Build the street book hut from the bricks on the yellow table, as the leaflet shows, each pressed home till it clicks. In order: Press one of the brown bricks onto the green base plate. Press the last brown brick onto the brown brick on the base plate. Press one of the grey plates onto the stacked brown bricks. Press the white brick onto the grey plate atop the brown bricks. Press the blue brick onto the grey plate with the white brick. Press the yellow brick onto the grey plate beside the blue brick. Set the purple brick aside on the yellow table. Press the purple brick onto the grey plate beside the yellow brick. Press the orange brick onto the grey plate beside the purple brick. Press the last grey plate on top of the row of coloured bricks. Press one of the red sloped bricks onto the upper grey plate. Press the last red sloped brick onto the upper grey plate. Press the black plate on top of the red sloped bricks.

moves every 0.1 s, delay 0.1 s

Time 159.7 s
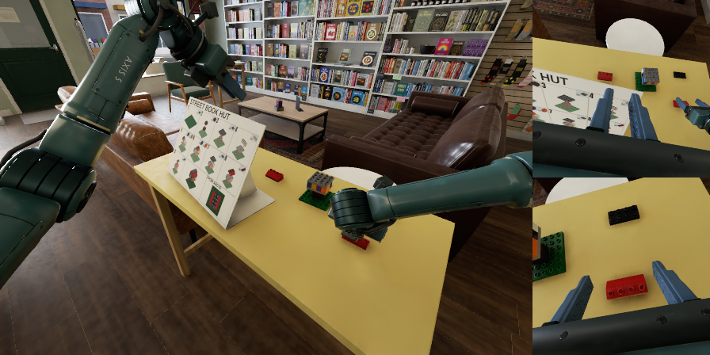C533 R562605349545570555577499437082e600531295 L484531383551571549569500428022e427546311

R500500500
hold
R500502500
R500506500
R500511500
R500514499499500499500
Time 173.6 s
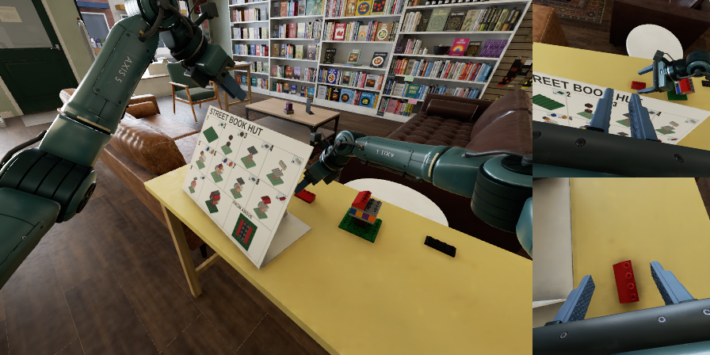C533 R533607394462584538568498574077e583546305 L484531383551571549569500428022e427546311

R501515499
R501515500
R500514500
R500510500
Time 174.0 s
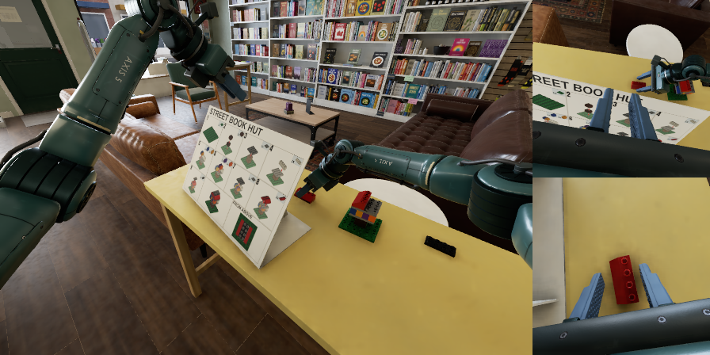C533 R533613394462584538568498574049e583549305 L484531383551571549569500428022e427546311

R500506500
hold
hold
hold
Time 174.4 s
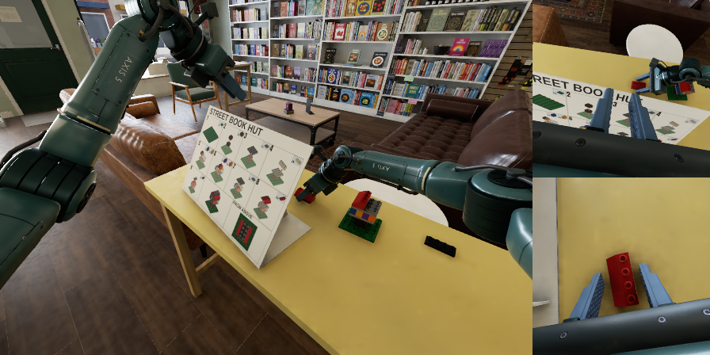C533 R533616394462584538568498574049e582551306 L484531383551571549569500428022e427546311

R500500500500499499460
R500500500500499499460
R500500500500500500460
R500500500500501500465
hold
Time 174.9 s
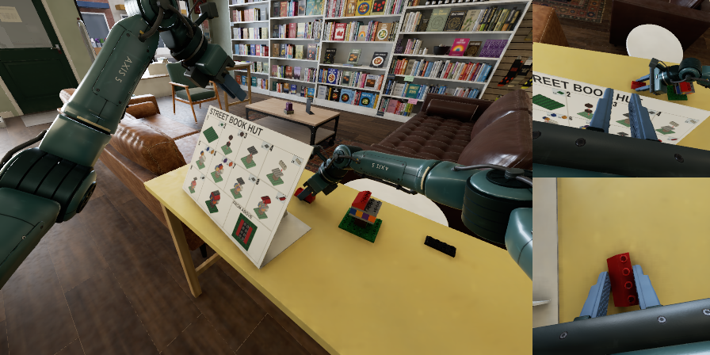C533 R533616394462585537567497574031e582551306 L484531383551571549569500428022e427546311

hold
R500496500
R500490499
R500479495500498501500
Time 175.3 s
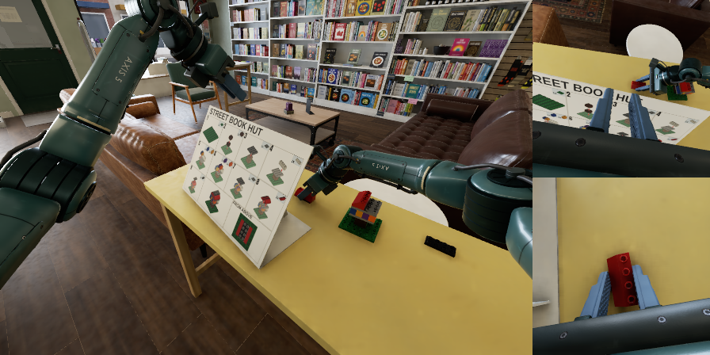C533 R533615394462585538568497574031e582550306 L484531383551571549569500428022e427546311

R500468487501496502500
R500463478502493502500
R501465470502490503500
R503471464503488505500
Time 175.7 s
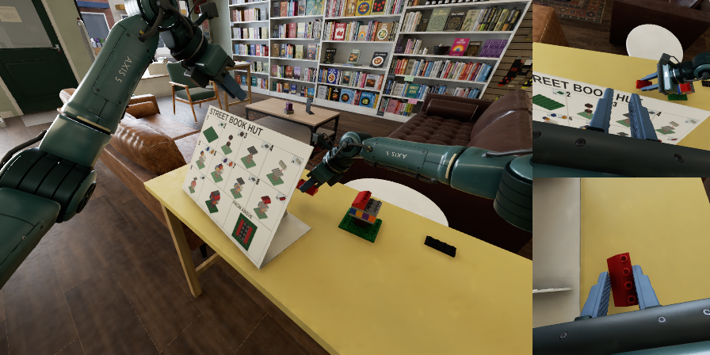C533 R533603388458583537563497577031e590543302 L484531383551571549569500428022e427546311

R506478459503487505500
R507486456502487505500e536497474
R507493454502488504500e533499473
R507501452501490503500e531503472
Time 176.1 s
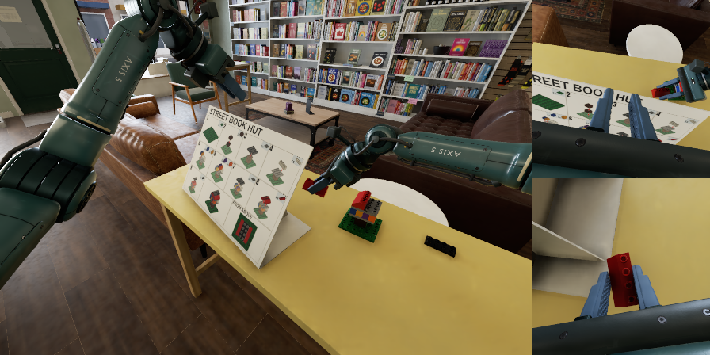C533 R535593371446578531548498588031e607539292 L484531383551571549569500428022e427546311

R505508452500494501500e526503474
R501515454498498498500e519500479
R497521456497501496500e513497484
R494526459497503495500e506495491
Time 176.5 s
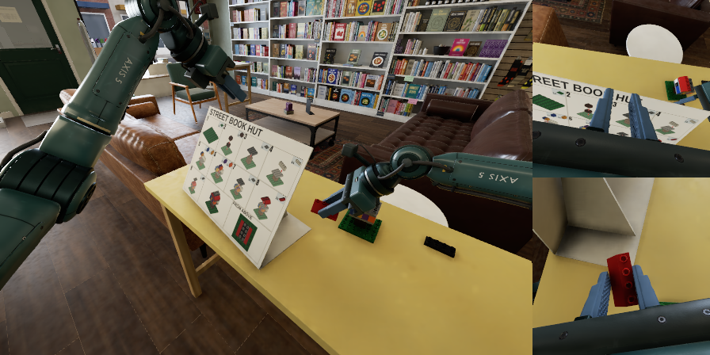C533 R537596350443578526540498592031e618540281 L484532383551571549569500428022e427547311

R492529462497504494500e500496498
R491529469497503494500
R491529477498502496500
R494524486498501498500
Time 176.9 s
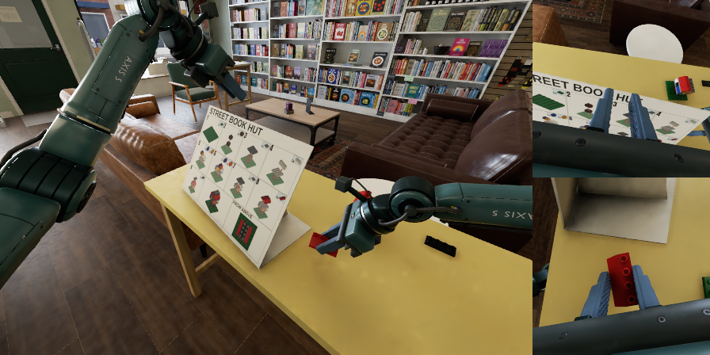C533 R533607333451583526544498590031e620538279 L484531383551571549569500428022e427546311

R497516494
R499509498
R500504499
hold
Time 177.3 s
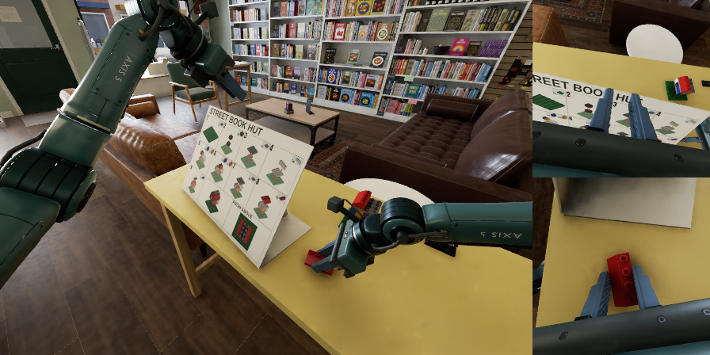C533 R532615329452584525545499589031e618540281 L484531383551571549569500428022e427546311

R500500500
hold
R500500501500500500514
hold
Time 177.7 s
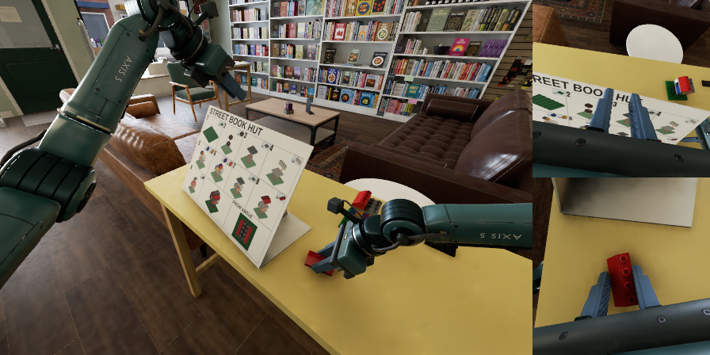C533 R532616329452584525545499589032e618541281 L484531383551571549569500428022e427546311

R500500500
hold
R500496500
R500489500
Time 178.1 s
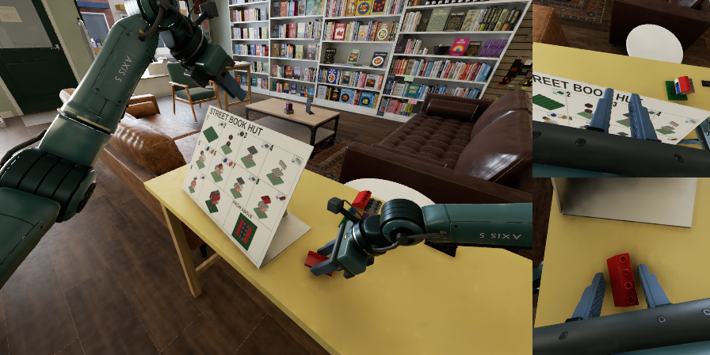C533 R532616329452584525545499589045e618541281 L484531383551571549569500428022e427546311

R500485500501504501500
R500485501501510502500
R501488502502514502500
R501491503502516503500
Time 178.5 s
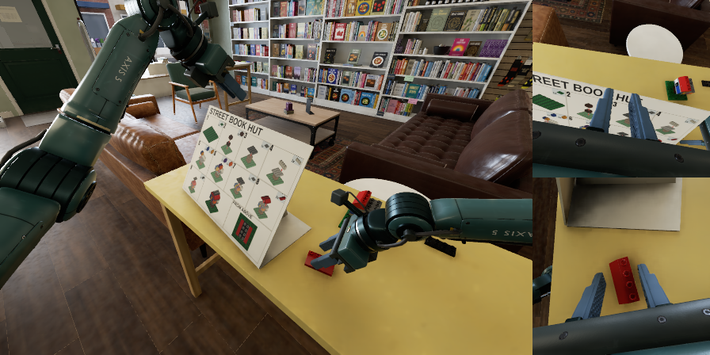C533 R532609330454583530554499584045e620539279 L484531383551571549569500428022e427546311

R500492503503517504500
R499494504503517504500
R499496504503517503500
R498499505503517503500e495507507
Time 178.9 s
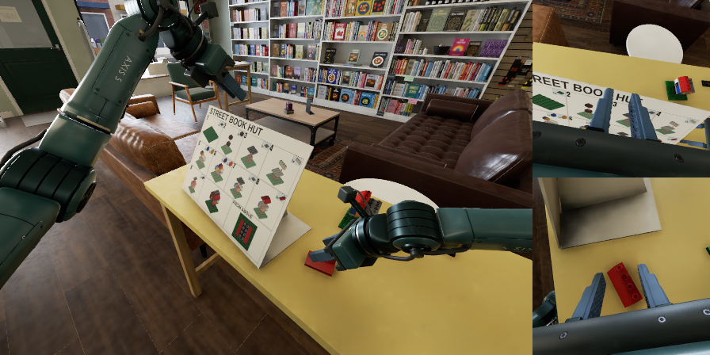C533 R532606331459579546573499568045e621541278 L484531383551571549569500428022e427546311

R497500505504517503500
R497500505504517502500
R497498504503518502500
R498496503502518502500
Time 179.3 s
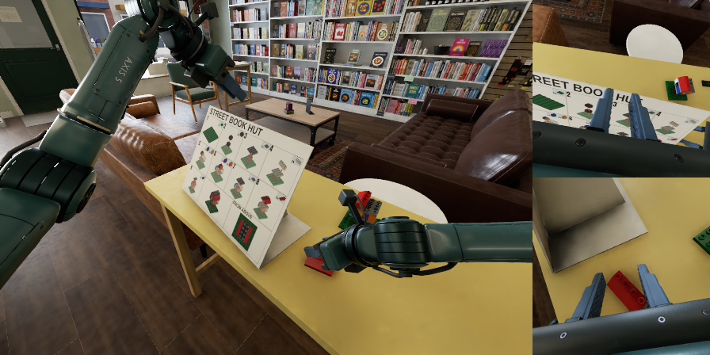C533 R530606333470575559588498547045e618545282 L484531383551571549569500428022e427546311

R500495501502517501500
R502494500502517500500
R502495499501518500500e484501516
R502495498500518500500e480499517
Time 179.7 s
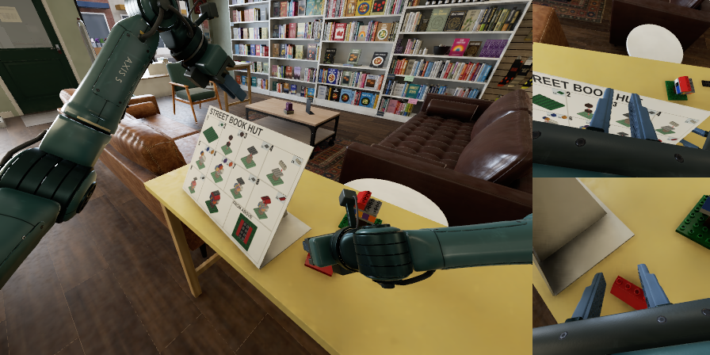C533 R530604334486572568598499521045e612548288 L484531383551571549569500428022e427546311

R503496497500517500500e481499515
R503496497500517500500
R503497496500518500500
R503499495499518499500
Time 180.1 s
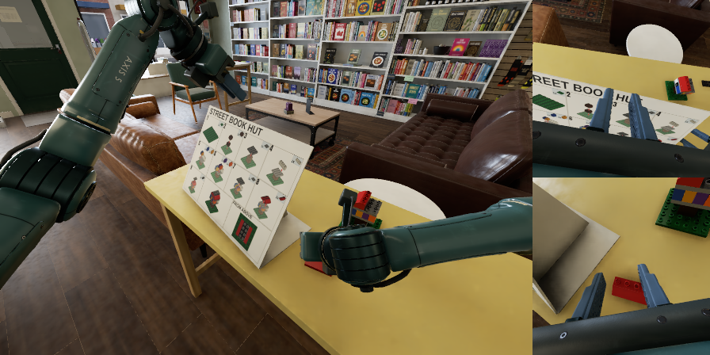C533 R531601332505572569600499494045e604548295 L484531383551571549569500428022e427546311

R503502496499517499500
R503504497500517500500e481503511
R503505497500516500500e482498510
R502505498500514500500e483493509
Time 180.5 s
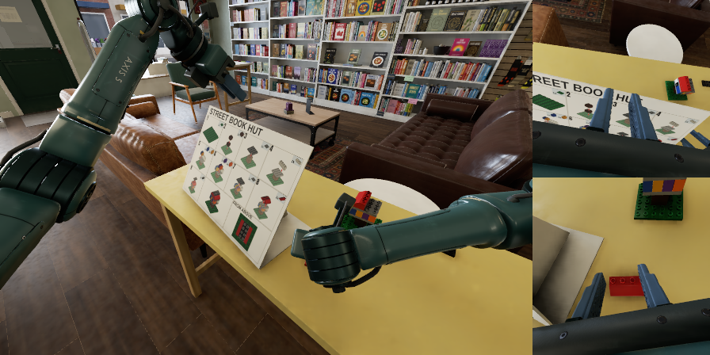C533 R533603331523572565595499468045e595550300 L484531383551571549569500428022e427546311

R501505499500510500500e486491507
R501505499500506500500e490492505
R501503500500504500500e494495503
hold
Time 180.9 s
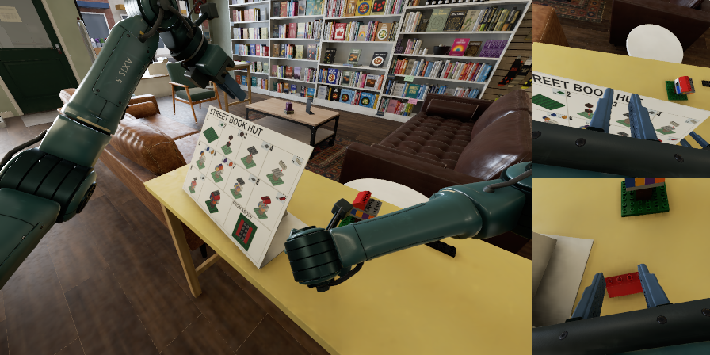C533 R533605330532572562589499455045e589547303 L484531383551571549569500428022e427546311

R500500500
hold
hold
R500501500500500500536
R500503500e496493501
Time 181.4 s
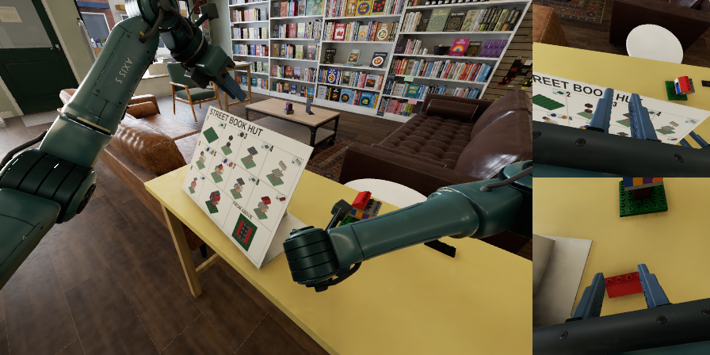C533 R533605330532572561589499454045e588547303 L484532383551571549569500428022e427547311

R500506500e496493502
R499508499e496498501
R500512498e497503501
R500514499500499500500e498507501
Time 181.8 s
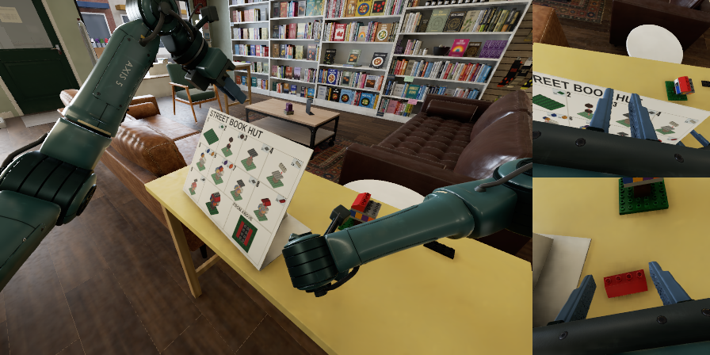C533 R533608330532572561589499454078e587545304 L484532383551571549569500428022e427547311

R499513500e497506501
R500513499
R500511500
R500506501
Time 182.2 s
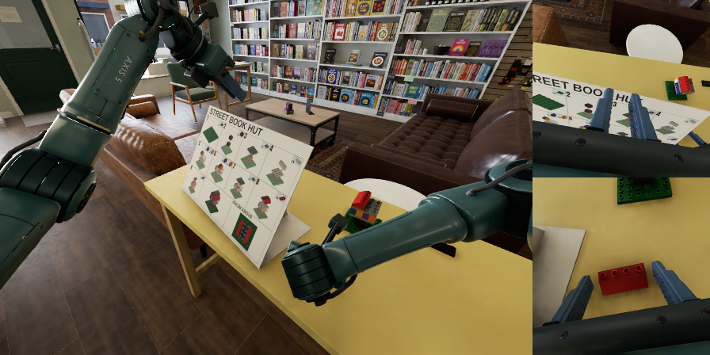C533 R533613330532572562589499455081e586547304 L484531383551571549569500428022e427546311

R500502500
hold
hold
hold
R500500500500500500460
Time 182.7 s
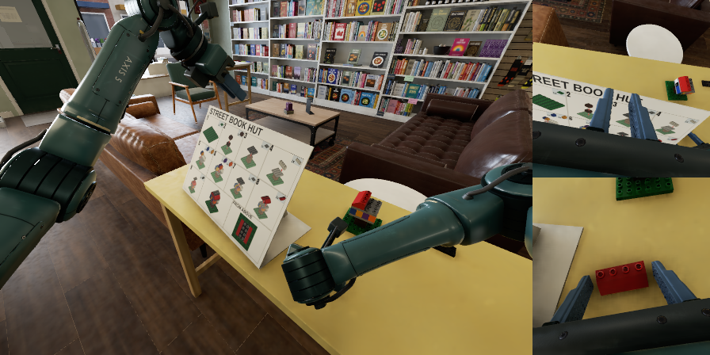C533 R533615330532572562589499455081e586548304 L484531383551571549569500428022e427546311

R500500500500500500460
R500500500500500500460
R500500500500500500460
R500500500500500500490
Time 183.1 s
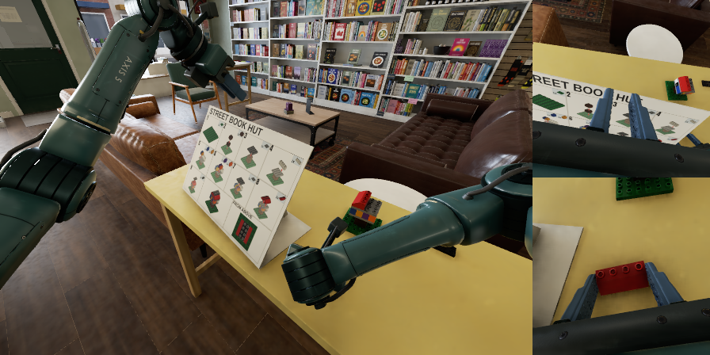C533 R533615330532572562589499455063e586548304 L484531383551571549569500428022e427546311

R500500500500500500490
R500497500500500500490
R500490500
R503481502500497500500
R507473506500491500500
